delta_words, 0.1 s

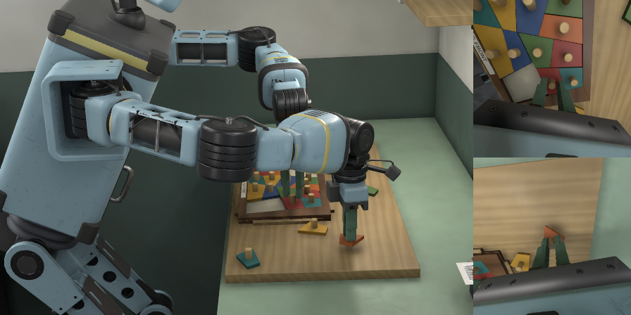R 188 741 1434, -1 100 0, 10 0 -99, 12. L 87 736 1639, 0 100 0, 91 0 -42, 21. Base. Camera 799, -2 37 93, 100 6 0

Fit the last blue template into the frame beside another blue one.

R left 10 up 26 away 15 cw 4 close 6 L right 6 up 23 away 21 open 9 B500500500
